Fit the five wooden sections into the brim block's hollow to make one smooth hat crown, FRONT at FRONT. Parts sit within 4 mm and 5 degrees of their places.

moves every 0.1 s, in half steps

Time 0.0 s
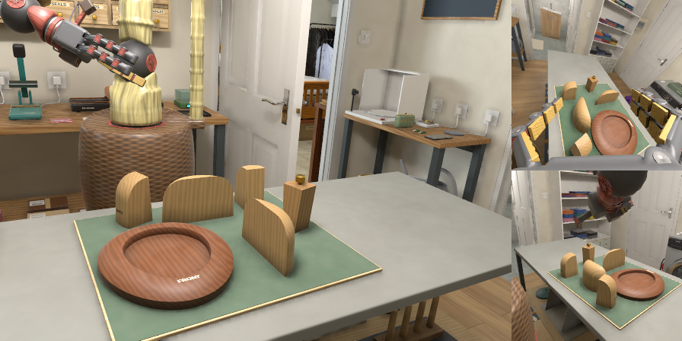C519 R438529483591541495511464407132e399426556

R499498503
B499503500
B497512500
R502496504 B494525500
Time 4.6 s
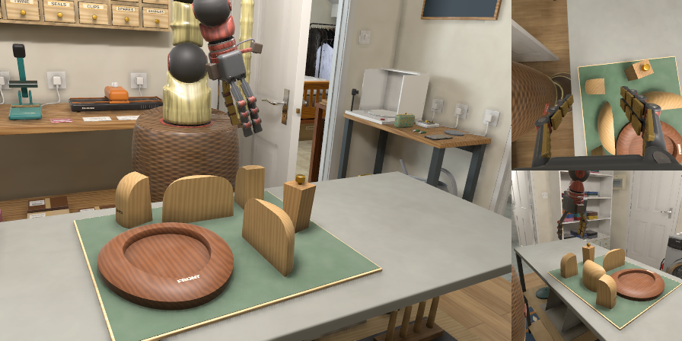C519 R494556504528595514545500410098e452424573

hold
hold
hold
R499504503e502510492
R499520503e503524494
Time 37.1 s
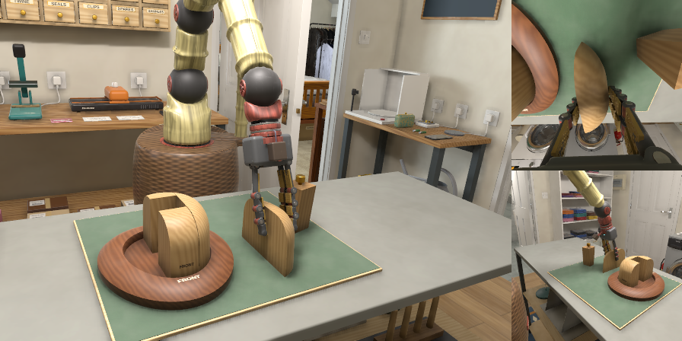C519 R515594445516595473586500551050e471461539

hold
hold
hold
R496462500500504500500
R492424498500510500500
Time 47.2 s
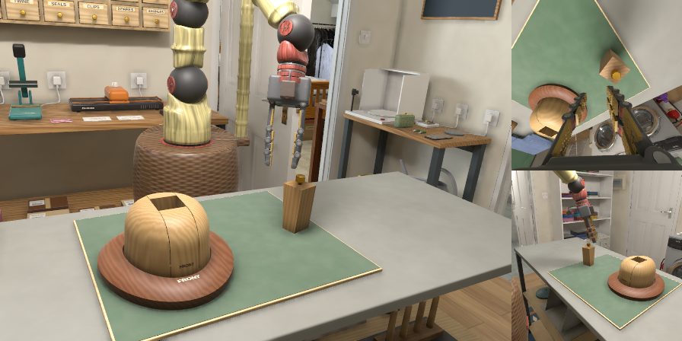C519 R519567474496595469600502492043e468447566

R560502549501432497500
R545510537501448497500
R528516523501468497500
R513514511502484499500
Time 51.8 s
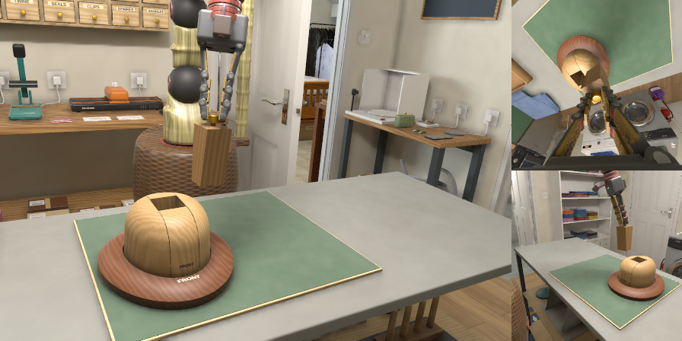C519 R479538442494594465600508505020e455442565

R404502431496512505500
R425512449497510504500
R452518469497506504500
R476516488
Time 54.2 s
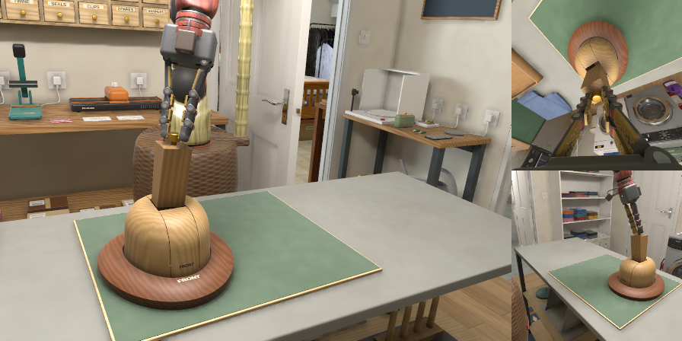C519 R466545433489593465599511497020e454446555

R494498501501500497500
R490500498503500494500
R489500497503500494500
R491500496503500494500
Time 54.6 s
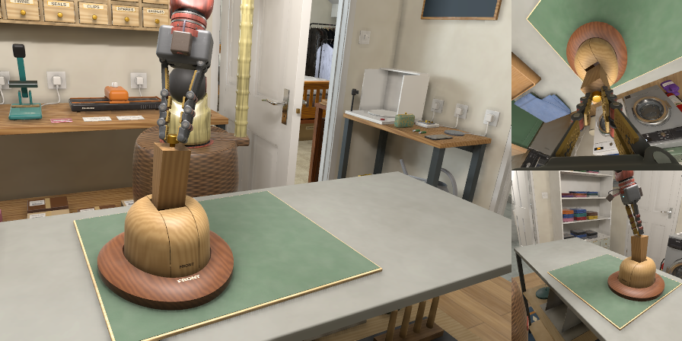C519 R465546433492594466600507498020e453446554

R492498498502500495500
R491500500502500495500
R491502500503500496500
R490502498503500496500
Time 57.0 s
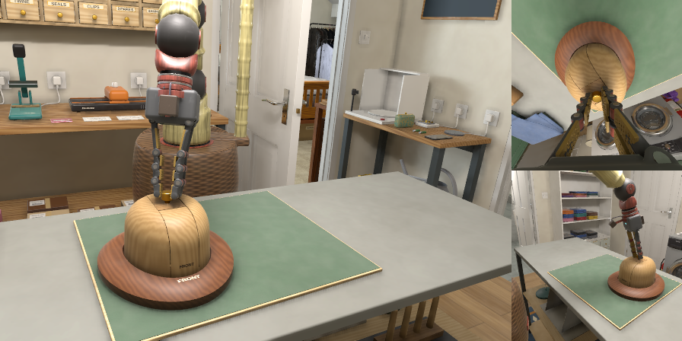C519 R462572432498595470600502499020e452453543

hold
R498498501500500500512
hold
hold
hold
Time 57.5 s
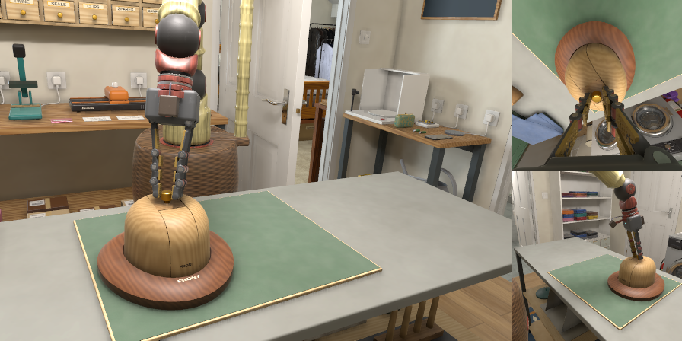C519 R462573431498596470600502499027e452453543

hold
hold
R499478503500500500511
R499448503
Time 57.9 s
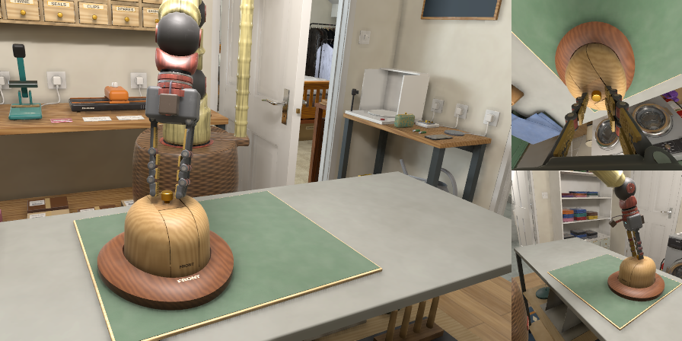C519 R463571431498595470600502499039e452453543

R498416517499500498500
R492400545
R488406579498500496500
R485432608499500494500
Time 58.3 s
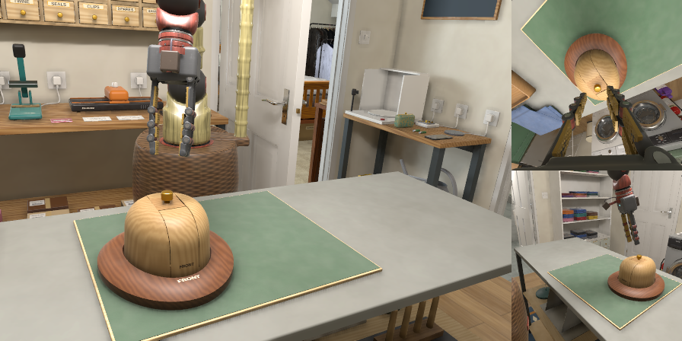C519 R462553442500595469600500499043e450446557

R485462612499500494500
R487480591500500496500
R492490557
R494496526
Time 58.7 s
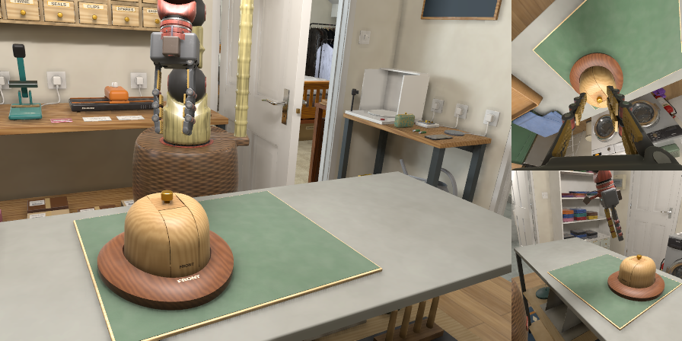C519 R460548458502595468600497499043e447440575

R496498509
hold
hold
hold
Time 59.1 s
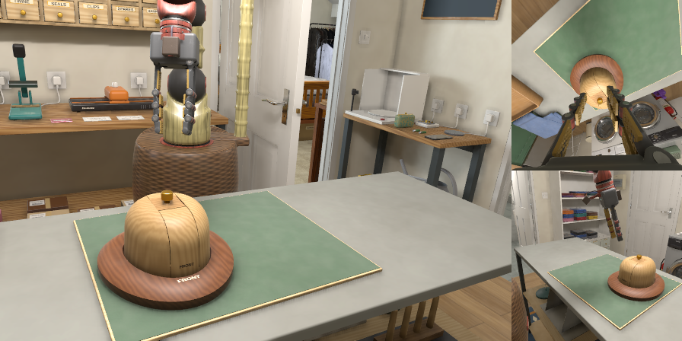C519 R460549459502595469600497499043e447440576

hold
hold
R498498501
hold
hold
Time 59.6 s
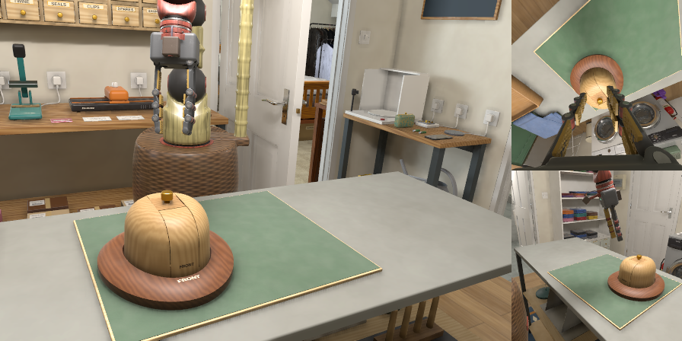C519 R460549459502595469600497499043e447440576

hold
hold
hold
hold
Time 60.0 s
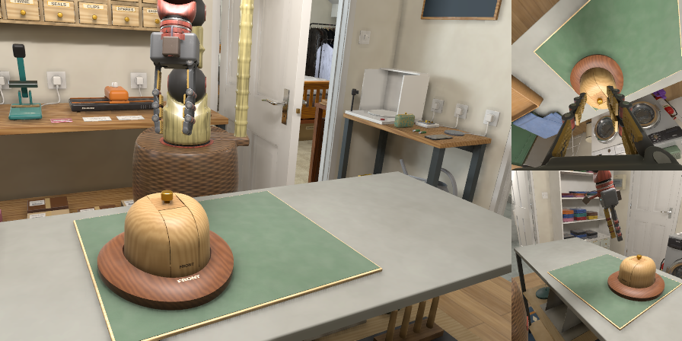C519 R460549459502595469600497499043e447440576

hold
hold
hold
hold
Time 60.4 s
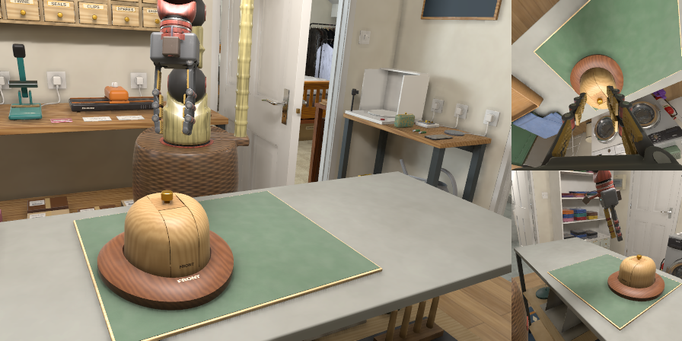C519 R460549459502595469600497499043e447440576

done
